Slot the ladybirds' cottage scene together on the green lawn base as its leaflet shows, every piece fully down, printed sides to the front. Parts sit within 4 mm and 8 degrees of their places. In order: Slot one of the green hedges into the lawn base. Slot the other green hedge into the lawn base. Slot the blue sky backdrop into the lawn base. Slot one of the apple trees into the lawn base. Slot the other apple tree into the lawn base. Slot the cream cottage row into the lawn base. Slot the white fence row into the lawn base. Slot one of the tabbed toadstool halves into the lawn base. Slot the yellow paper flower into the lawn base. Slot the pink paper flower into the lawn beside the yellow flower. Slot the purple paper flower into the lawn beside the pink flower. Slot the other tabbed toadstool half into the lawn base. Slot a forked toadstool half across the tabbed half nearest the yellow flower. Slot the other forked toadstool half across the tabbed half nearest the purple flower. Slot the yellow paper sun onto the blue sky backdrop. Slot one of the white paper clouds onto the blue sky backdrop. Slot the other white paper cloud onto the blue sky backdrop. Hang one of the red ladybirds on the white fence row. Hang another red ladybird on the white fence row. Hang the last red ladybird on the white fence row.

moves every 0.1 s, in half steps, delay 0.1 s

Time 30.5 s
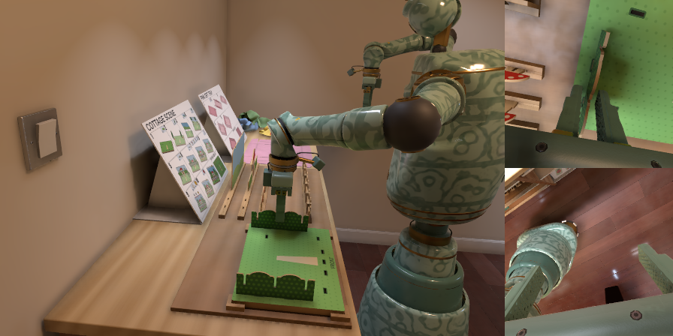C518 R621552631502600500539500592110e690481638 L522593452500600499490499401017e568522401

L497440512
L492438534500508500500
L485446555500516500500e457488529
L480458567498524499500
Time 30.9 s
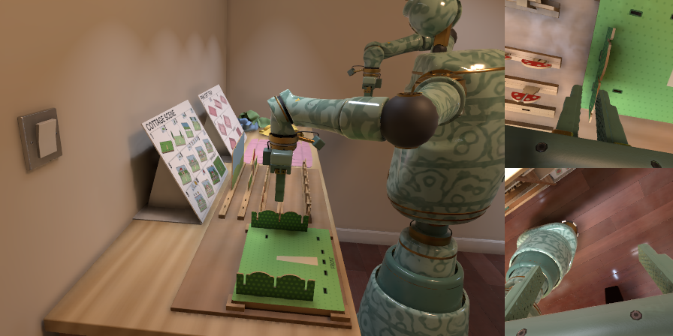C518 R622552631502600500539500592110e690481638 L520581457500600499485499401017e567520401

L477468573498532499500
L479478574501536498500
L480484572500536500500
L479486574502538501500
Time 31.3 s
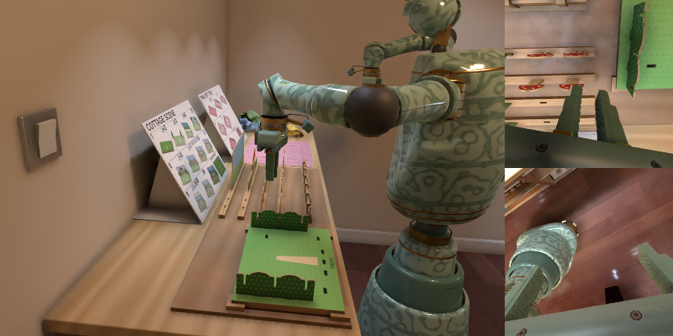C518 R621552631502600500539500592110e690481638 L515575473501600499462499407017e555518412

L478488576502538501500
L479490574500536500500
L480490572500536500500
L479488574502536501500
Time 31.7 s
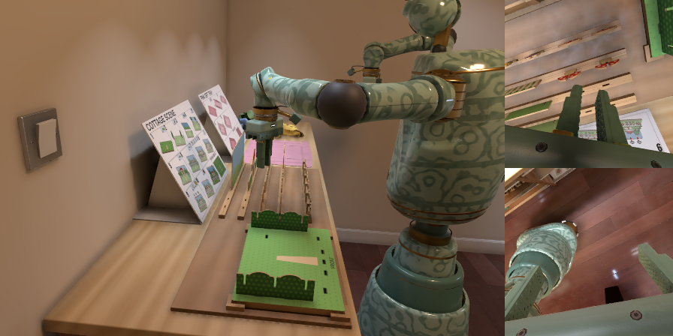C518 R621552631502600500539500592110e690481638 L510572490501600498437499422017e544518425

L479490574502536501500
L480490572499536502500
L480490572501534503500
L479488574502536501500
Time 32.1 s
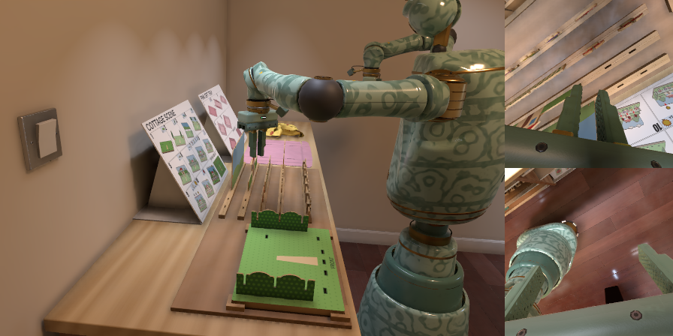C518 R621552631502600500539500592110e690481638 L506570506500600498418499443017e537518440

L477490573500536500500
L478490571502536501500
L480490572502536501500
L479490574501536503500
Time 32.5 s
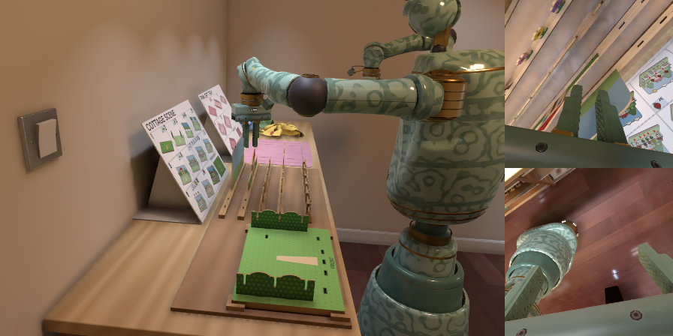C518 R621552631502600500539500592110e690481638 L501568522501600499405501468017e533519457

L477490573501536503500
L478492571501534503500
L478492571501534503500
L480496567501530503500
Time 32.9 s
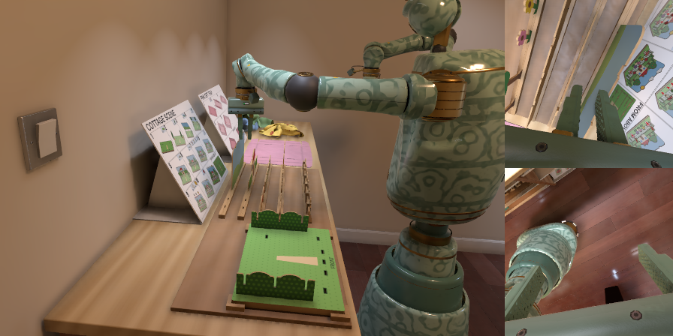C518 R621552631502600500539500592110e690481638 L496566539501600499400501495017e533519477

L480502561501524503500
L486508544501514503500
L491510527
hold
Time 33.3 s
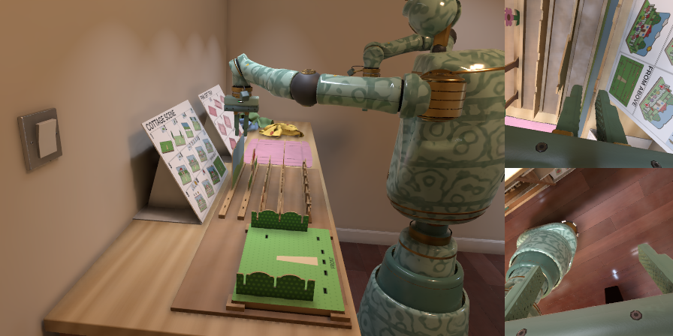C518 R621553631502600500539500592110e690481638 L492567551501600499401501510017e538519495

L497502501
hold
L500500500500500500500
hold
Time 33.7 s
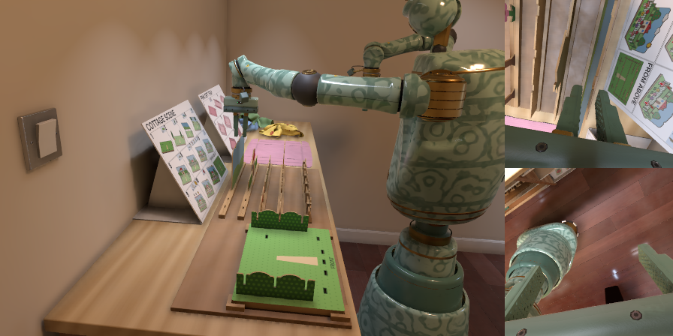C518 R621552631502600500539500592110e690481638 L492568552500600499400500510017e539519498

hold
L496506498
L493516497
L496530498
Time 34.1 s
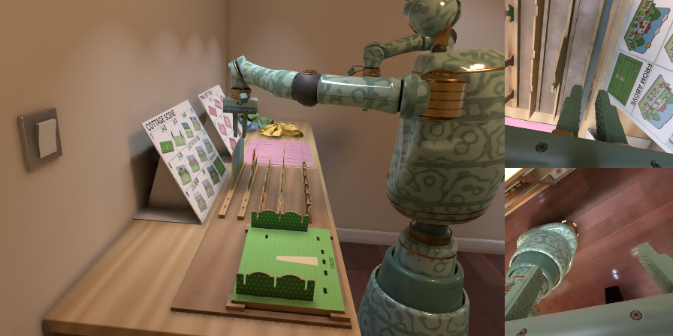C518 R621552631502600500539500592110e690481638 L491569552500600499400500510017e539519498

L499540497
L499534497
L499522497
L500510500
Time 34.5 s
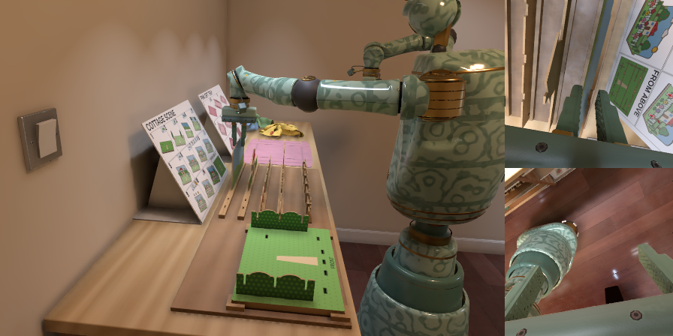C518 R621552631502600499539500592110e690481638 L491577551500600499400500510017e539523499

hold
hold
hold
L501498498500500500483
hold
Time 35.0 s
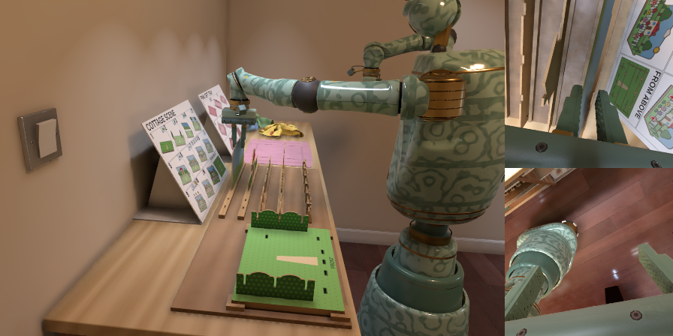C518 R621552631502600499539500592110e690481638 L491577551500600499400500510017e539524499

hold
hold
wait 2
L502488501
L502476501
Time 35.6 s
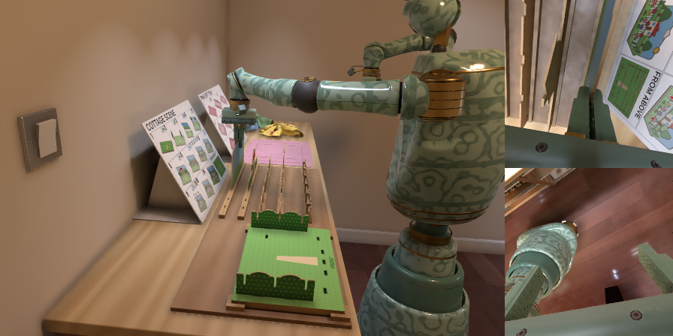C518 R621552631502600499539500592110e690481638 L491577551500600499400500510003e539524499

L500458500
L502442501
L503436499
L503440499
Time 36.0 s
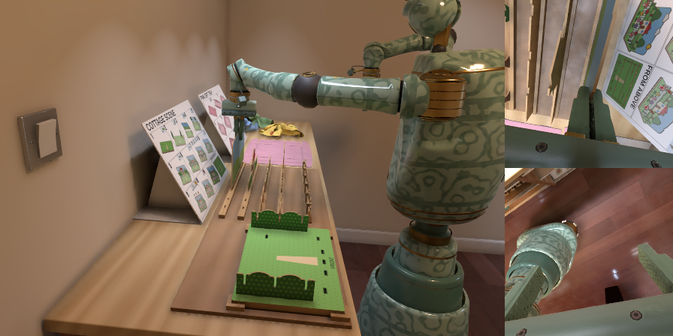C518 R621552631502600499539500592110e690481638 L491569552500600499400500510003e539520499

L500456500
L500472500
L502486501
hold
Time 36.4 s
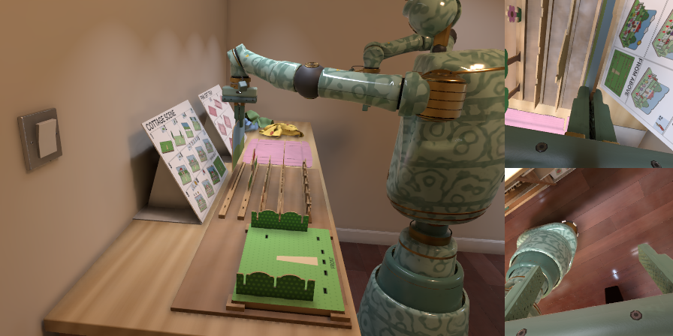C518 R621552631502600499539500592110e690481638 L491559552500600499400500510003e540514501

hold
L502488496
L502476490
L504466469
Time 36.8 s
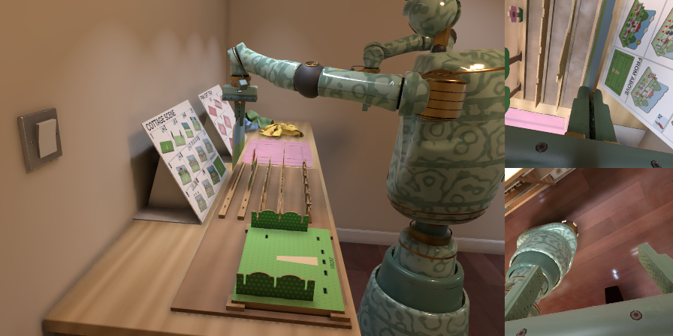C518 R621553631502600499539500592110e690481638 L491558551500600499400500510003e540514500

L507462449
L506468426e472488408
L509474408
L512482401
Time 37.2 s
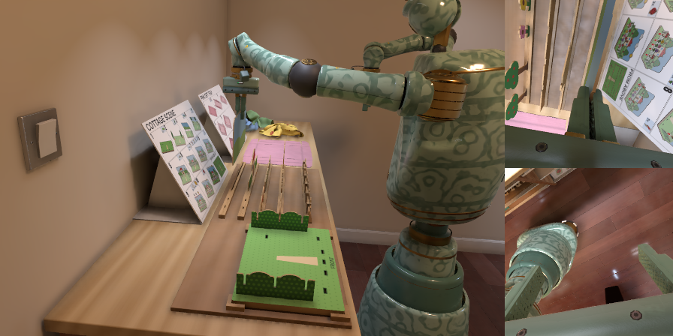C518 R621552631502600499539500592110e690481638 L492551541499600499400499510003e535512486

L512486396
L512490396
L512492396
L512492396
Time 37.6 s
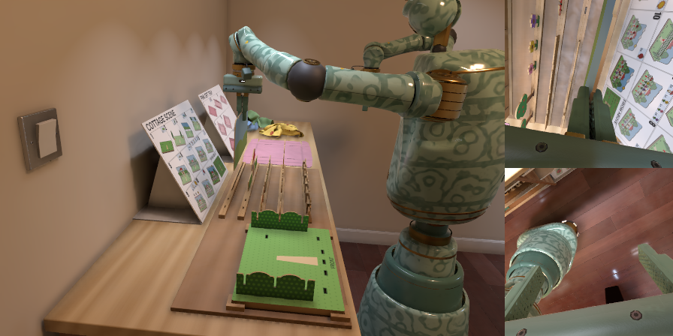C518 R621552631502600499539500592110e690481638 L494548519499600500400499510003e533511461

L512492396
L512492396
L511492398
L512492396
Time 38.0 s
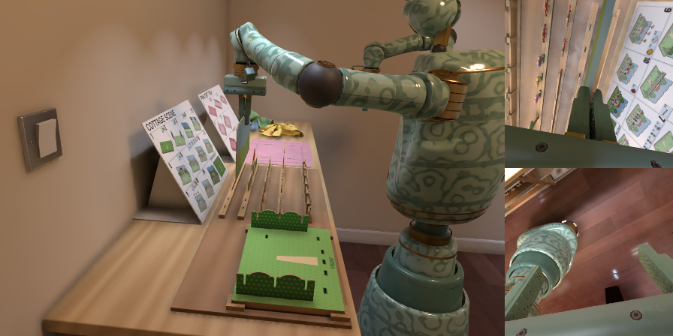C518 R621552631502600499539500592110e690481638 L497546497499600499400499510003e537511441

L512492396
L511492398
L511492398
L511492398
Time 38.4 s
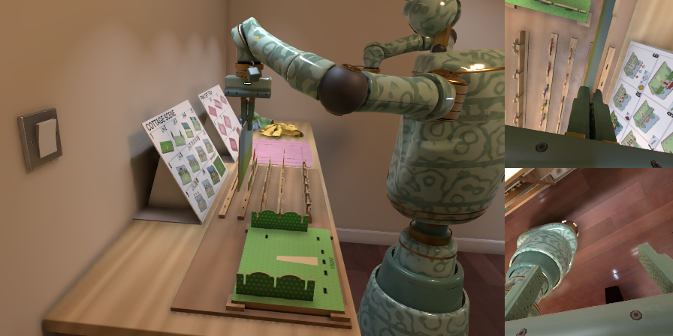C518 R621552631502600499539500592110e690481638 L499545474500600499400500510003e545512424

L509492397500500500500
L510494395
L511494398
L511498398
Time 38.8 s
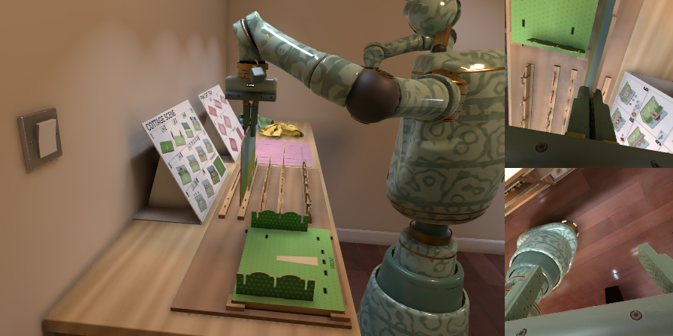C518 R621552631502600499539500592110e690481638 L501543452500600500401500510003e555513411

L510504400
L512516407
L509530419
L505542443
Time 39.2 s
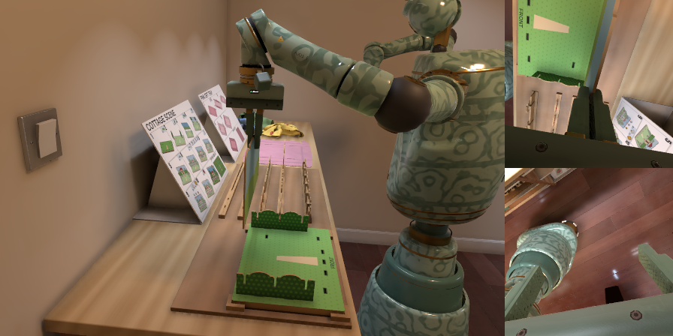C518 R621552631502600499539500592110e690481638 L504545430500600499401500510003e565515403

L504546469
L503538488
L502528496
L500514500
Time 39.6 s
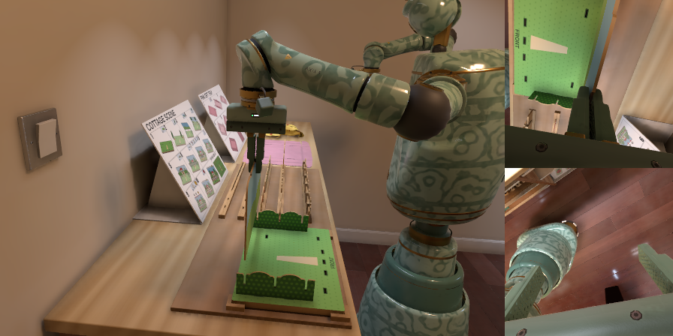C518 R621552631502600499539500592110e690481638 L505554421500600499400501510003e570517399

hold
hold
hold
L501514498
L500530496
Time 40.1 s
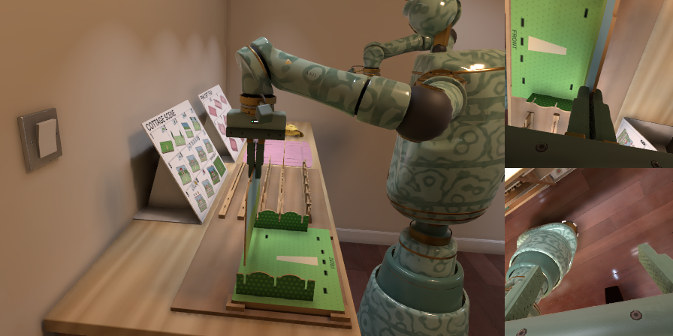C518 R621552631502600500539500592110e690481638 L505556421500600499401500510003e571517399

L501528498
L501518498
L501512498
L500514500
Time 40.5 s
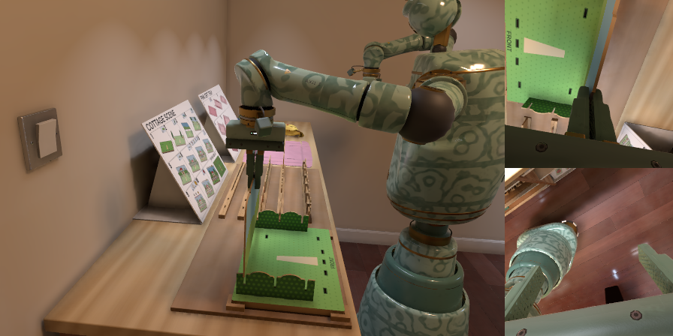C518 R621552631502600500539500592110e690481638 L504562421500600499401500510003e571518398

L502524501
L502532501
L501532498
L501530498
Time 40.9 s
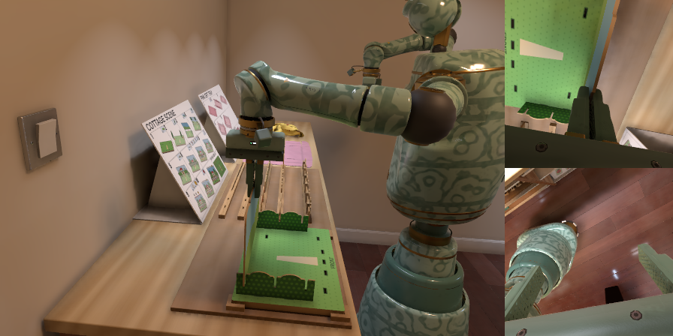C518 R621552631502600500539500592110e690481638 L505567421501600499401501510003e572518398

L500526500
L500518500
L502508501
hold
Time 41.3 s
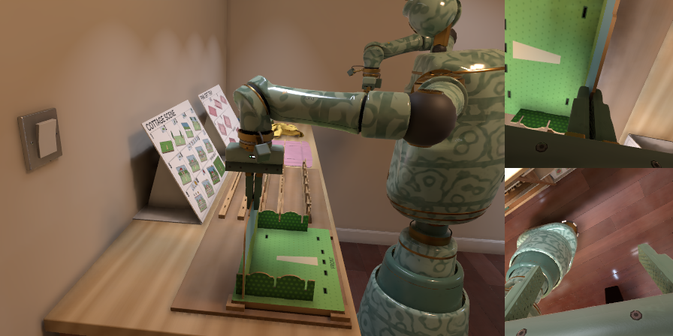C518 R621552631502600500539500592110e690481638 L504573421501600499401501510003e572519398

L502500501500500500500
hold
L500502500498500499515
hold
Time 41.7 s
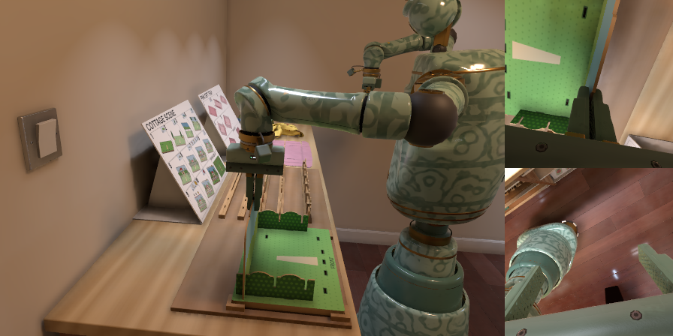C518 R621552631502600500539500592110e690481638 L505573421500600499401500510003e572519398

hold
L500498500500500500500
hold
hold
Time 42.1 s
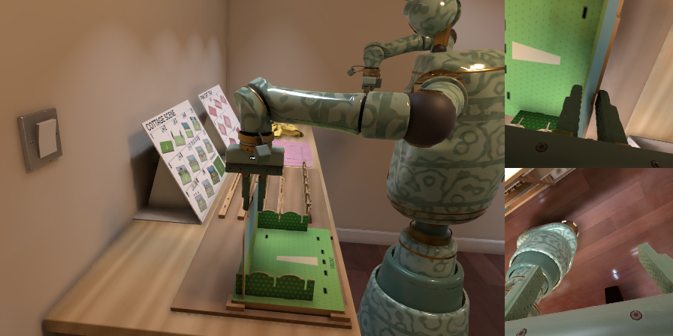C518 R621552631502600499539500592110e690481638 L505573421500600498401501510018e572519398

hold
hold
L500488500500500500496
L502474501
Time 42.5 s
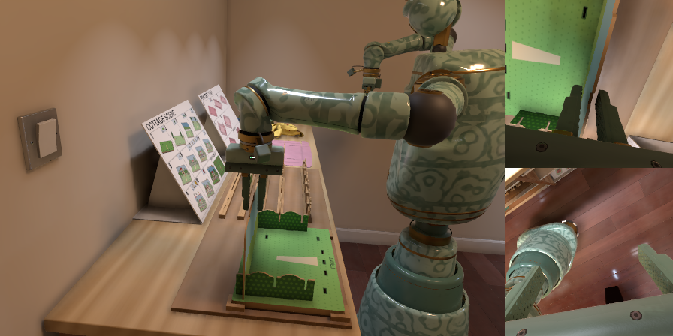C518 R621552631502600500539500592110e690481638 L505573421501600498401501510018e572519398

L502456501
L502444505
L506446527
L510454548
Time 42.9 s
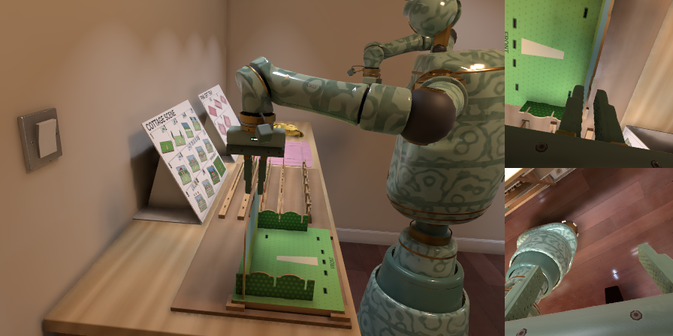C518 R621552631502600500539500592110e690481638 L505563422500600498400500510014e572518398

L513468571
L516482590
L520494596501500498500
L520502600
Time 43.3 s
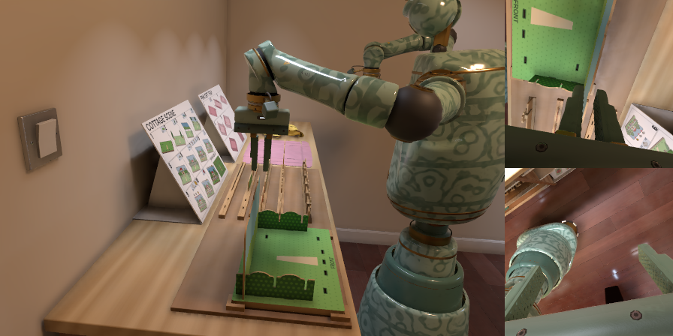C518 R621552631502600500539500592110e690481638 L508557439500600498400500510014e568517401

L520508600
L521510598
L521510598e458496537
L518508599
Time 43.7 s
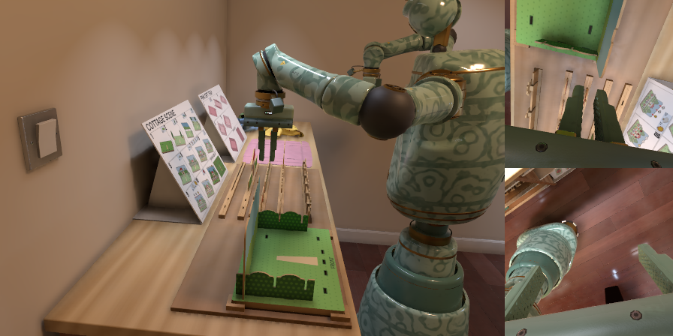C518 R621552631502600500539500592110e690481638 L512559461500600498400500510014e559518407

L519508597
L521510598
L521510598
L519510597
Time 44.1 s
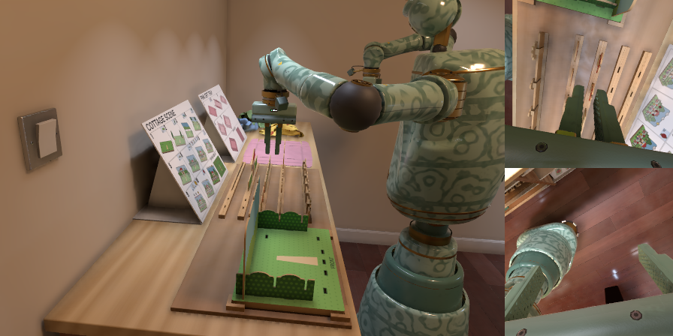C518 R621552631502600500539500592110e690481638 L517561483500600498400500510014e549518418

L518510599
L518508599
L521508598
L520508596
